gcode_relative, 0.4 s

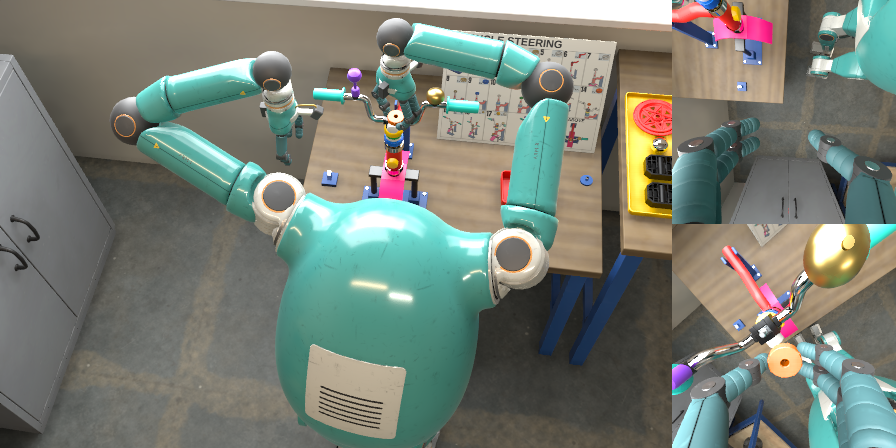R 402 79 399, 0 0 -100, -43 -90 0, 27, tips 0 -22 145, 12 22 147, -12 21 147. L 258 269 418, 3 -2 -100, -99 -13 -3, 53, tips 0 36 146, 12 -34 146, -12 -34 146. Base. Camera -630 -194 1704, 48 21 -85, 29 -95 -7

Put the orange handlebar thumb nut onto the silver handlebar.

T1 G91 G1 X3.2 Y1.6 Z-0.2 A0.0 B0.0 C0.0 S11.3
T2 G91 G1 X0.0 Y0.0 Z0.0 A0.0 B0.0 C0.0 S53.0
